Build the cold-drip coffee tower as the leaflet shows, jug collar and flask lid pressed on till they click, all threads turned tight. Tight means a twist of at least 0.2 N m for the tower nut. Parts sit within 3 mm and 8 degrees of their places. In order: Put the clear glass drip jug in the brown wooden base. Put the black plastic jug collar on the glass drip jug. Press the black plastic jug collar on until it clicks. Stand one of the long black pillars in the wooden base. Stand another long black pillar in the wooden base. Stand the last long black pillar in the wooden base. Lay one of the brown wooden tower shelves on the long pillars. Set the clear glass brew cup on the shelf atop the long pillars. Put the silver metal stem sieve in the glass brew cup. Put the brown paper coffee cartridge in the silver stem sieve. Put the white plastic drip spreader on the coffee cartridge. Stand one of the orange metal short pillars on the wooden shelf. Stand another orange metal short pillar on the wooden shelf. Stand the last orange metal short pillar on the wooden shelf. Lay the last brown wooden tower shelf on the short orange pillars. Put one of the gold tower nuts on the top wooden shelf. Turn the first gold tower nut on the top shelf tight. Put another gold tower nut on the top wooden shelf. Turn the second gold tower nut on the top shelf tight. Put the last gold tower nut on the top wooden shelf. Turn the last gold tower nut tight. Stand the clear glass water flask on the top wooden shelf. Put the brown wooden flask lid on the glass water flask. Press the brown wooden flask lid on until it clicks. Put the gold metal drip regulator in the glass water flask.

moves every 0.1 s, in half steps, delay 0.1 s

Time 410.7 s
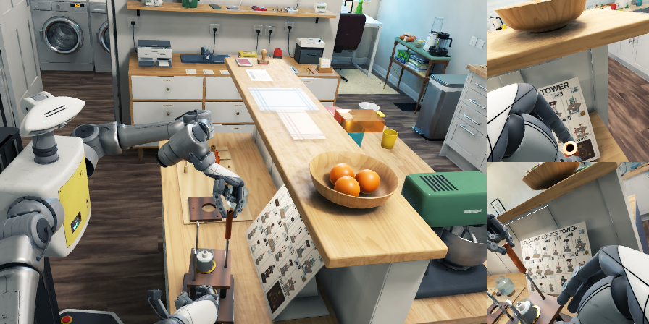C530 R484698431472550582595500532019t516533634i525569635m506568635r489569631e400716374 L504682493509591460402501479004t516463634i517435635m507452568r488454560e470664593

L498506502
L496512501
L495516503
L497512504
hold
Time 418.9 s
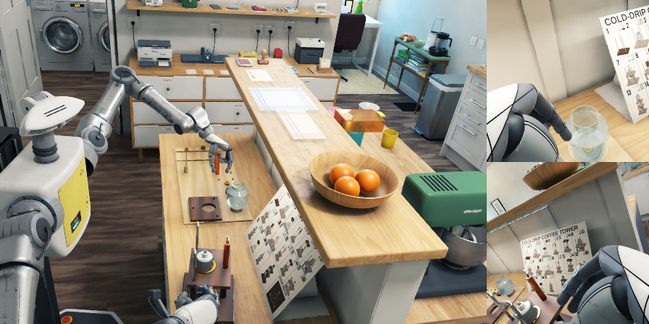C530 R484698431472550582595500532019t516533634i525569635m506568635r489569631e400716374 L492728627502590457400501496021t514475635i516423635m506453580r489456571e383660673

L489520612
L489520610502504502500
L489518610
L489518610500504500500
L490518606
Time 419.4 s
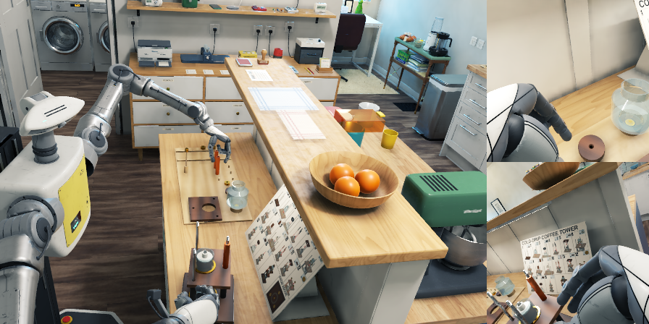C530 R484698431472550582595500532019t516533634i525569635m506568635r489569631e400716374 L490734657501591458400500498021t514475635i516423635m506453580r489456571e382659673

L491518600
L492514578502502500500
L494510552
L494504525
L497500508
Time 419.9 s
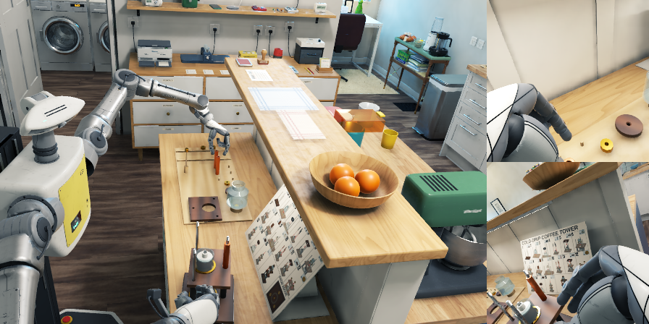C530 R484698432472550582595500532019t516533634i525569635m506568635r489569631e400716374 L488738680500590457400501500021t514475635i516423635m506453580r489456571e386664674

hold
hold
hold
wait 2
L498498498
hold
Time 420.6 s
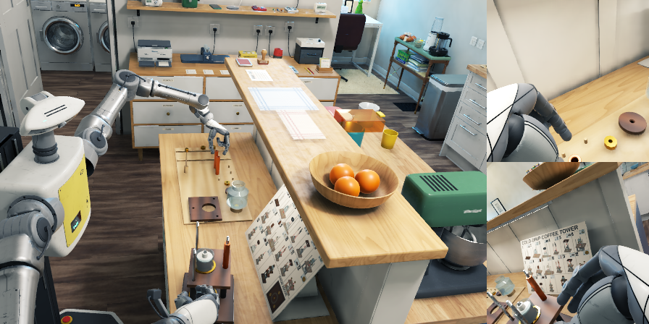C530 R484698431472550582595500532019t516533634i525569635m506568635r489569631e400716374 L488738681500591458400500500021t514475635i516423635m506453580r489456571e386665674

hold
hold
L498512498t501495500i500503500
L498528498i500505500
L498534500
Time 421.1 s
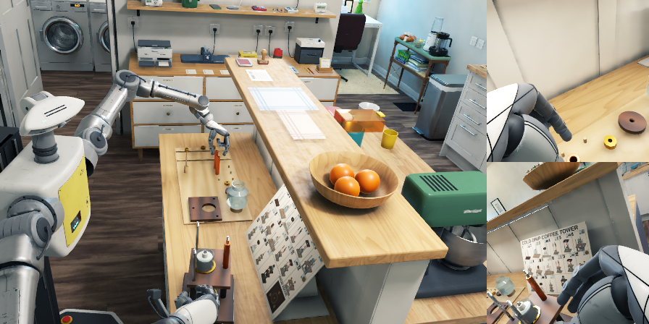C530 R484698431472550582595500532019t516533634i525569635m506568635r489569631e400716374 L488740680500591458400500500018t515473635i516424635m506453580r489456571e387665674

L498528502500500500500t500497499i500502499e514508500
L496516499t501493498i501506498m500500498r500500499
L498506498t500499500i500501500m501500500r500500501
L496504497t500497500i500504500m500500499r500500499
L498500500t500494499i500507499m500500497r500500497
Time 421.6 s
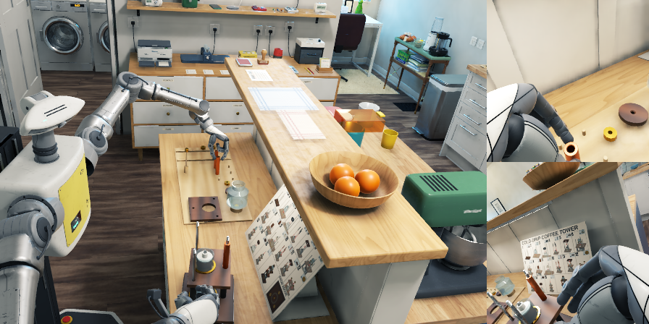C530 R484698431472550582595500532019t516533634i525569635m506568635r489569631e400716374 L488746680500591458400500500010t516467634i517429635m507453579r489456571e389667674

Lt501489497i501512497
Lt499504501i499497501m500500502r500500501
Lt499507501i499494501m500500502r500500503
Lt499503501i499497501m500500503
Lt501494499i501506499m500499500r500500499
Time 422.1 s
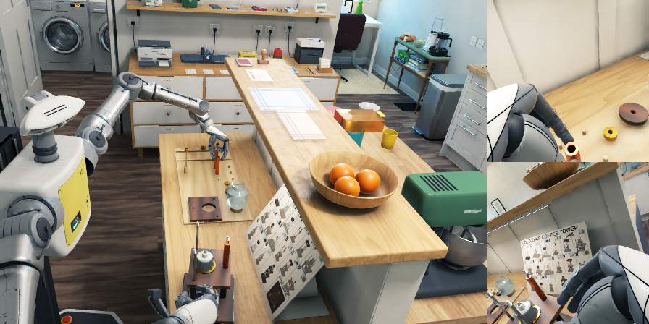C530 R484698431472550582595500532019t516533634i525569635m506568635r489569631e400716374 L488746681500591458400500500011t515468634i516430635m507453579r489456571e389667674

L498500498t501487497i501512497m500500497r500500497
Lt500498500i500501500m500500501r500500501
L498500500i500499500r500500502
Lt500496499i501503499m500500501r500500501
Lt501490497i502509497m500500496r500500497
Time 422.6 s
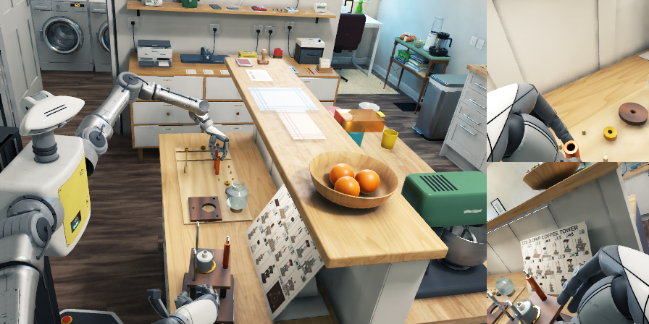C530 R484698431472550582595500532019t516533634i525569635m506568635r489569631e400716374 L488746680500591458400500500006t516465634i517433635m507453580r489456571e389667674

Lt501489496i501510497m500500496
L498494500t501490497m500500497r500500497
L498474498t500491497m500500497r500500497
L499452496t500491497m500500497r500500497
L497438481500502500500t500491497m500500497r500499497
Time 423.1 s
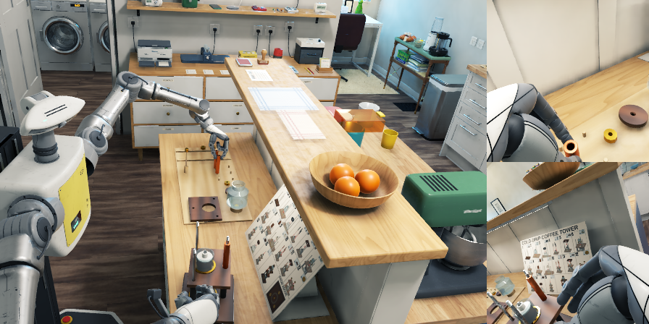C530 R484698432472550582595500532019t516533634i525569635m506568635r489569631e400716374 L488743680500591458400500500003t516463633i517435634m507453575r489456566e388666674

L496434463t500491497m500500497r500499497
L495434437t500491497m500500497r500499497
L495436414t500491497m500500497r500499497
L495440400t500491497m500500497
L494444396t500491497m500499498r500499498
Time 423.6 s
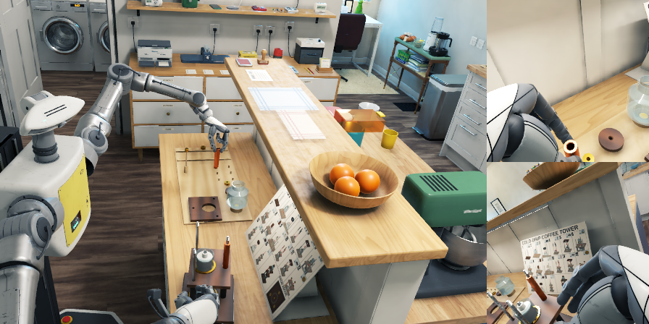C530 R484698431472550582595500532019t516533634i525569635m506568635r489569631e400716374 L487727665500591458400500501003t516463633i517435634m507453570r489455562e381658673

L494450396t500491498m500499498r500499499
L494452396t500491498
L494452394498502500500t500491497
L494454392t500490497i502510497
L494456392t500490497
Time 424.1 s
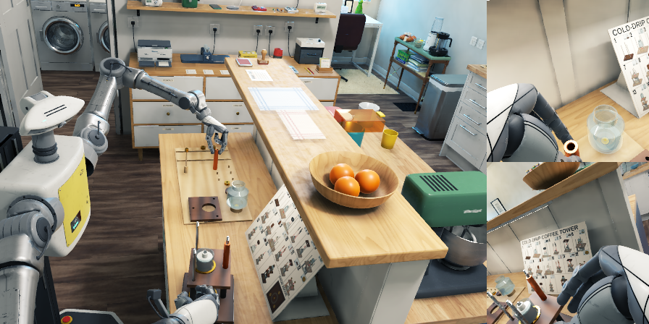C530 R484698431472550582595500532019t516533634i525569635m506568635r489569631e400716374 L486714637499591458400500502004t516463633i517435634m507452568r489454560e376652671

L494460394t500490497
L494460392t500490497
L494460392498502500500t500490497
L494460392t500490497
L494462392t500490497
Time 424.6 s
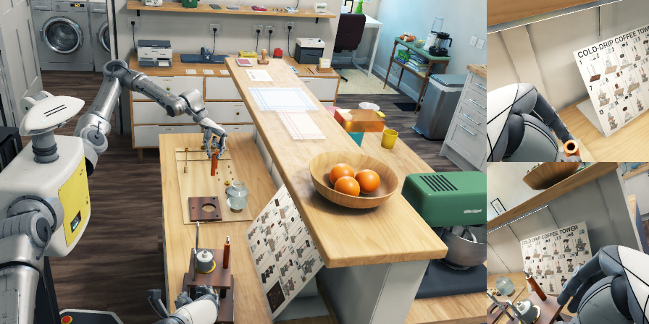C530 R484698431472550582595500532019t516533634i525569635m506568635r489569631e400716374 L486704609499591458400500502004t516463633i518435634m507452568r489454560e380654671

L494464392t500490497e577538502
L493464390498502500500t500490497e590538495
L493464390t500490497e603538485
L494464390t500490497e613536477
L494466392500502500500t500490497
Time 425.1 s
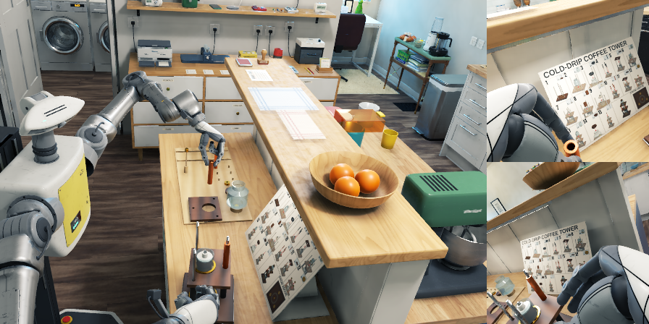C530 R484698431472550582595500532019t516533634i525569635m506568635r489569631e400716374 L485694580499591458400500503004t516463633i518435634m507452568r489454560e400663671

L493466390t500490497
L493468390498502500500t500490497
L493468390498502500500t500490497
L494468390t500490497
L493468390t500490497
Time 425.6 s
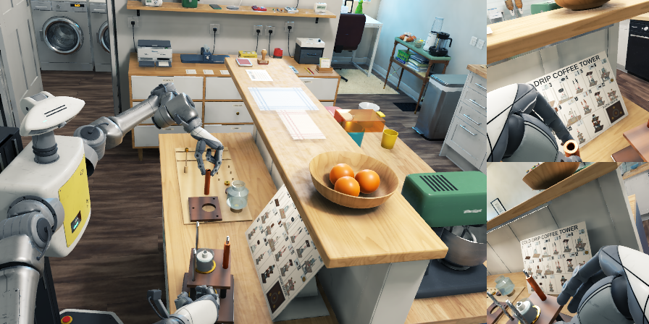C530 R484698431472550582595500532019t516533634i525569635m506568635r489569631e400716374 L484686550498591458400500504004t516463633i518435634m507452568r489454560e431667658

L493472390500502500500t500490497
L493472390t500490497e580472399
L493472390t500490497
L492474392t500490497
L493476390t500490497i501510497
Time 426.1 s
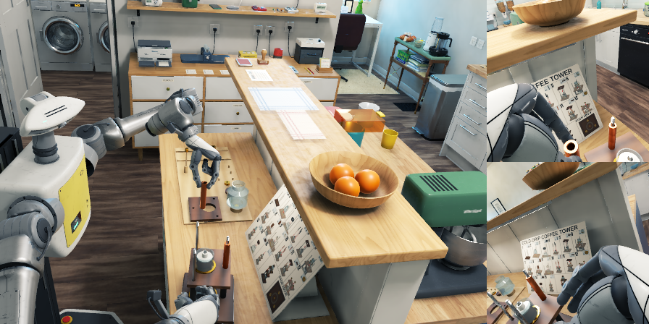C530 R484698431472550582595500532019t516533634i525569635m506568635r489569631e400716374 L483679520497591458400499505004t516463633i518435634m507452568r489454560e455661632

L494480390t500490497
L494482390498502498500t500490497
L493486390t500490497
L492492394t500490497e520484394
L492502404t500490497e512488405
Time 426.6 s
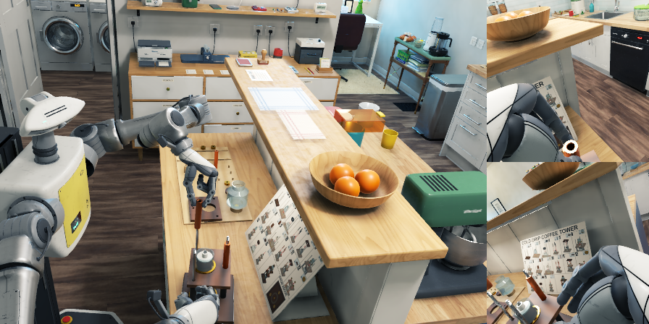C530 R484698431472550582595500532019t516533634i525569635m506568635r489569631e400716374 L482675490497591458400499506004t516463633i517435634m507452568r489454560e466654602

L494514432t500490497
L498520463t500490497
L500514490t500490497
Lt500490497
L497500504t500490497
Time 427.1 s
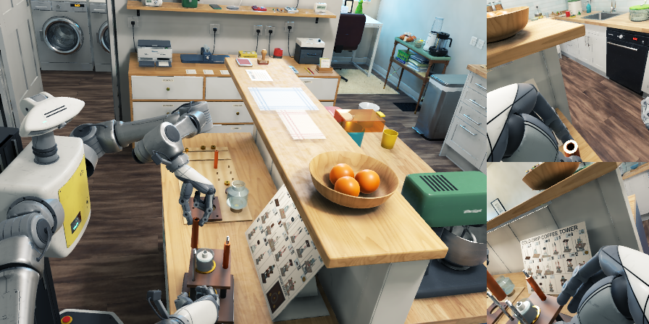C530 R484698431472550582595500532019t516533634i525569635m506568635r489569631e400716374 L481678477497591458400500506004t516463633i517435634m507452568r489454560e468654586

Lt500490497
Lt500490497
Lt500490497
Lt500490497
L497496506t500491497
Lt500491497
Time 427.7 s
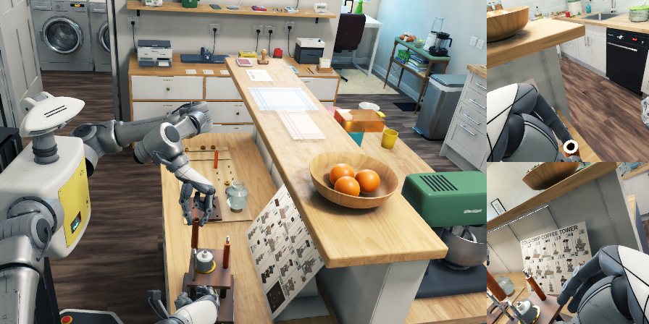C530 R484698431472550582595500532019t516533634i525569635m506568635r489569631e400716374 L481678477497591458400500506004t516463633i517435634m507452568r489454560e469654586

L497498504t500490497
Lt500490497
Lt500490497
L497500504t500490497
L495504503499500496500t500490497
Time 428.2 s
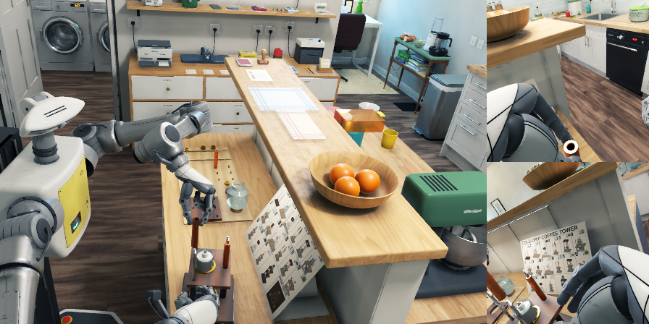C530 R484698431472550582595500532019t516533634i525569635m506568635r489569631e400716374 L481678477498591458400500506004t516463633i517435634m507452568r489454560e469654587

L495510503499500494500t500490497
L495512503t500490497
L497512504t500490497
L498510502t500490497
L498506502t500490497
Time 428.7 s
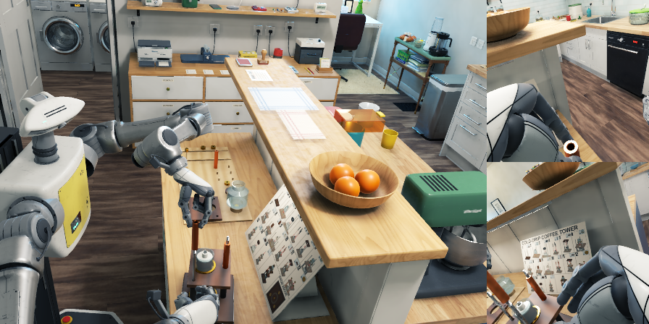C530 R484698431472550582595500532019t516533634i525569635m506568635r489569631e400716374 L481681477500590457400503506004t516463633i517435634m507452568r489454560e469656587

Lt500490497
L497500504t500490497
Lt500490497
Lt500490497
Lt500490497
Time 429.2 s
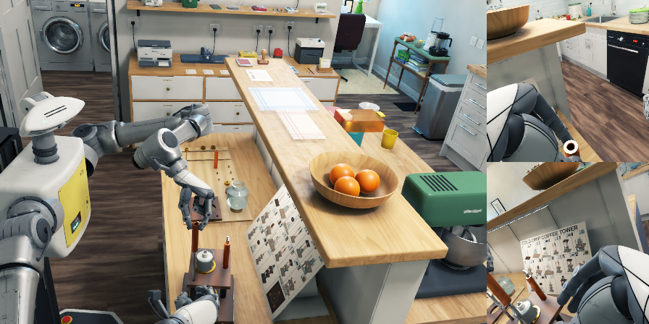C530 R484698431472550582595500532019t516533634i525569635m506568635r489569631e400716374 L481682477500590457400503506004t516463633i517435634m507452568r489454560e469657587

L498504502t500490497
L498510502t500490497
L497516504t499490497
L497514504t499490497
Lt499490497
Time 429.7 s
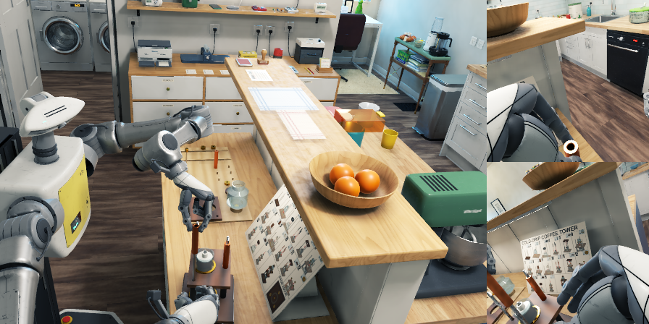C530 R484698431472550582595500532019t516533634i525569635m506568635r489569631e400716374 L481684477500590457400503506004t516463633i517435634m507452568r489454560e470658587

Lt499490497
Lt499490497
Lt499490497
L498508502t499490497
L498528502t499490497
L498548502t499490497
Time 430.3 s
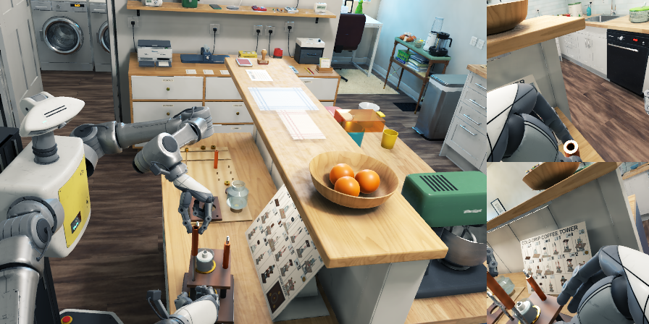C530 R484698431472550582595500532019t516533634i525569635m506568635r489569631e400716374 L481686477500590457400503506004t516463633i517435634m507452568r489454560e470659587

L497566504t499490497
L497576504t499490497e508546501
L498578502t499490497
L496568501t499490497
L496552501t499490497
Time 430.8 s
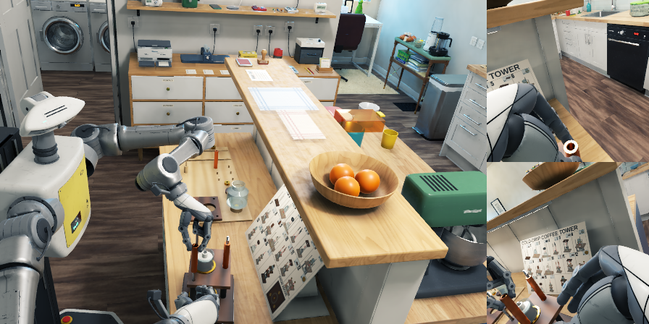C530 R484698431472550582595500532019t516533634i525569635m506568635r489569631e400716374 L481704477500590457400503506004t516463633i517435634m507452568r489454560e472670588

L497530504t499490497
L497512504t499490497
Lt499490497
Lt499490497
Lt499491498
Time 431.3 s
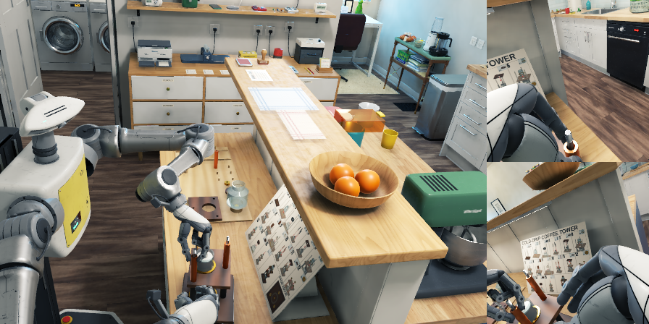C530 R484698431472550582595500532019t516533634i525569635m506568635r489569631e400716374 L481711477500590457400503506004t516463633i517435634m507452568r489454560e473676588

Lt500495499i501505499
L498498502t500499500i500500501
L498496502t500501500i500499500
hold
Lt500501500i500500499
Lt500501500i500499500
L498496502t499505499i500495500m500500501
L498494502t498510500i499491501m500500502r500502505
L498482502m500502508r500501506
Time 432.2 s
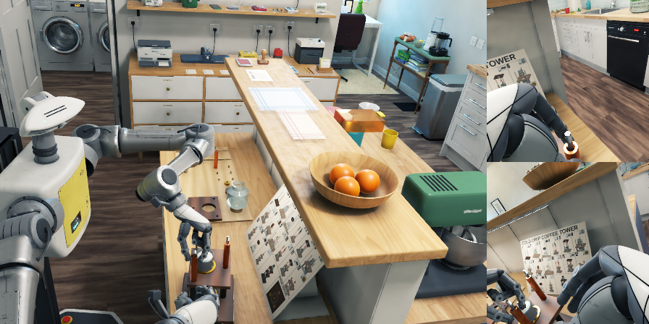C530 R484698431472550582595500532019t516533634i525569635m506568635r489569631e400716374 L481711477500590457400503506010t516467633i517430635m507452568r489454561e472676588

L497460504m500502508r500501506
L497436504m499501508r500501506
L498416502m499500503e492442497
L502418510m500500502r500501504e491442509
L510434528m500500502
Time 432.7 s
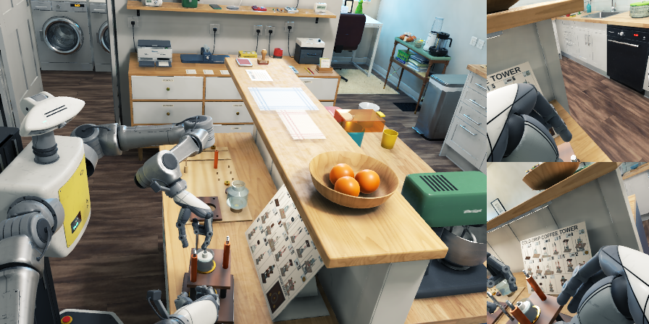C530 R484698431472550582595500532019t516533634i525569635m506568635r489569631e400716374 L481696477500590457400503506020t514475634i516424636m507454577r489456570e472668588

L522454554500498500500
L530472583500496500500m500499502
L529486603
L526496611500498500500
L521504612500496500500e468514604
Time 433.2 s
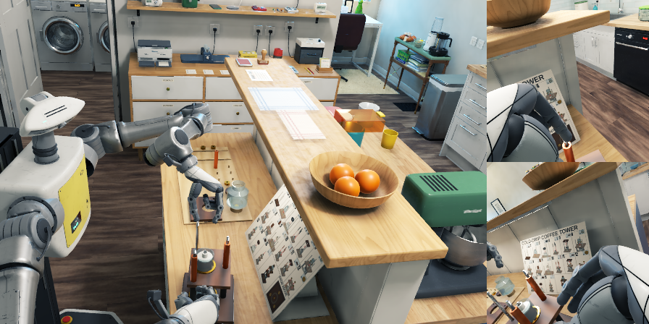C530 R484698431472550582595500532019t516533634i525569635m506568635r489569631e400716374 L488688496501590457400503504021t514475634i516424636m507453580r489457571e468663604

L519510612e460514603
L517514612502496500500
L517516614502496500500
L515516614500496502500
L513518615500494502500
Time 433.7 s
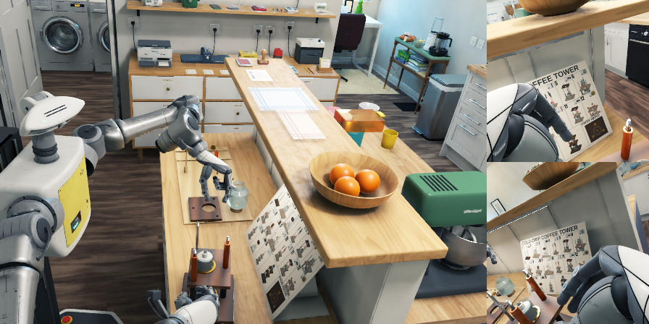C530 R484698431472549582595500532019t516533634i525569635m506568635r489569631e400716374 L493691526503590457400503500021t514475634i516424636m507453580r489457571e457667632

L509520615
L509522613502494500500e421508583
L509524613502494500500e416502576
L507524612500494500500e411500569
L505526612500494502500
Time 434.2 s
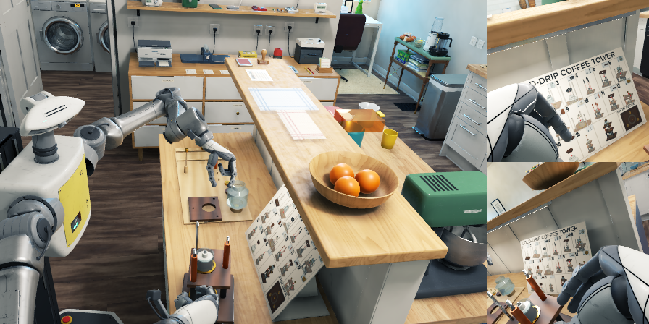C530 R484698431472550582595500532019t516533634i525569635m506568635r489569631e400716374 L496697555504591458400502496021t514475634i516424636m507453580r489457571e436671655

L505526614500494502500
L503526612500494500500
L501526611500492500500
L501526611500492500500
L501528613502494500500
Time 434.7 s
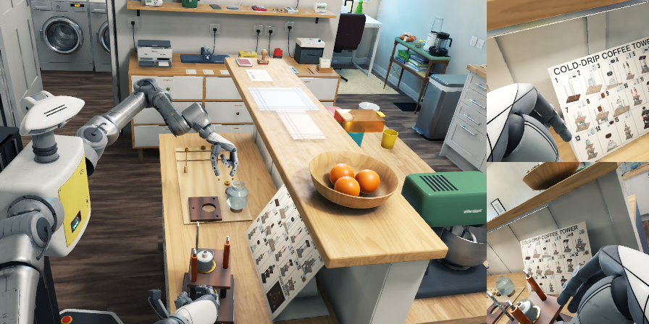C530 R484698431472550582595500532019t516533634i525569635m506568635r489569631e400716374 L497705585506590458401502490021t514475634i516424636m507453580r489457571e410669669

L499530611502494500500
L497530611500494500500
L497530611500492502500
L497528613500492502500
L495530611500494500500
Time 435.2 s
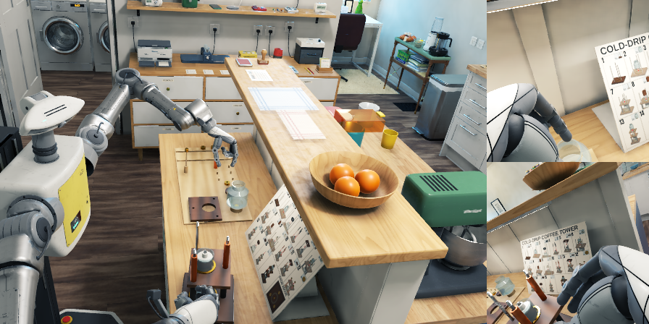C530 R484698431472550582595500532019t516533634i525569635m506568635r489569631e400716374 L498713614507590458401501484021t514475634i516424636m507453580r489457571e390662673

L493530610500494500500
L491530610502494500500
L489532610502494500500
L490532608502494500500
L487532609
